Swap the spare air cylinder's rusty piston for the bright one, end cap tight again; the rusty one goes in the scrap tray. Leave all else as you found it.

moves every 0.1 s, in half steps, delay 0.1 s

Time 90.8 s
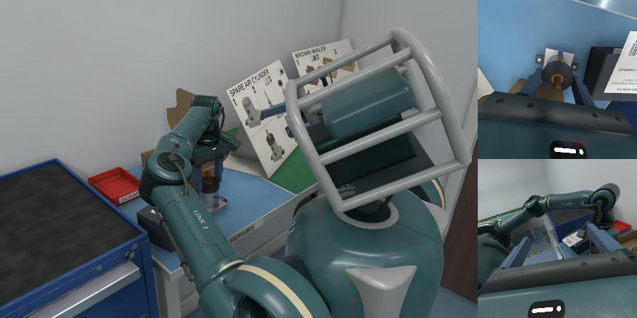C528 R523591461412513455455498589110e586657493 L480643478500600500443500418057e468594405

L497498501499392502500
L497498501499392502500
L497498501499394502500
L498498499499392502500
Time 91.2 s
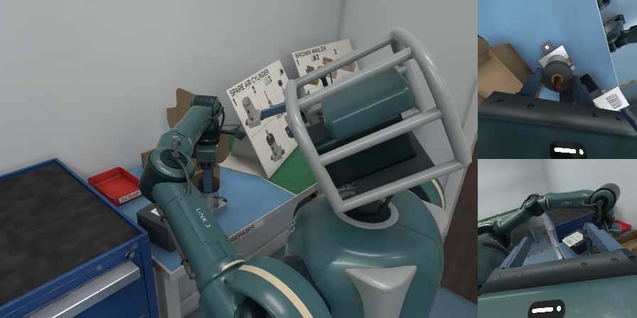C528 R523591461412513455455498589110e586657493 L480643478501600500511500401057e469592404

L498498499499394502500
L498500499499398502500
L498500499499414502500
L498500499499434502500
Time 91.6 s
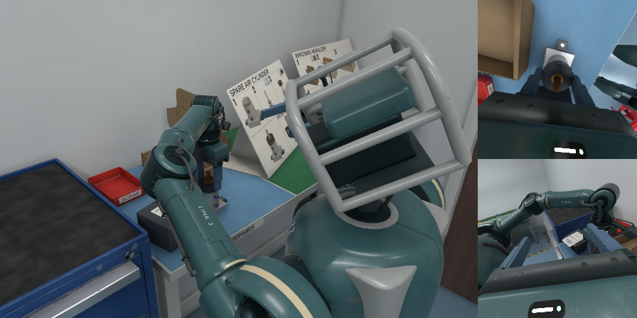C528 R523591461412513455455498589110e586657493 L480643478500600500578500437057e470590404

L498500499499464502500
hold
hold
L498500499500500500510
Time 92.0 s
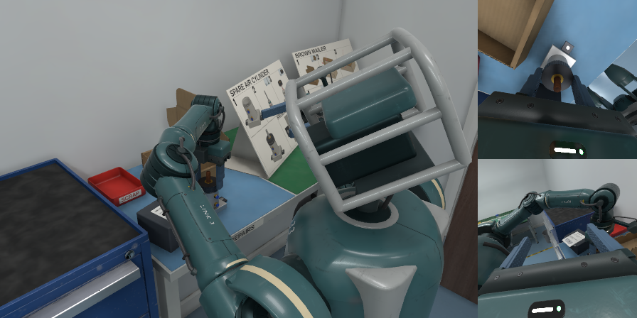C528 R523591461412513455455498589110e586657493 L480643478500600500590500456057e470589404

L498500499500500500509
hold
hold
L500500500499508502505
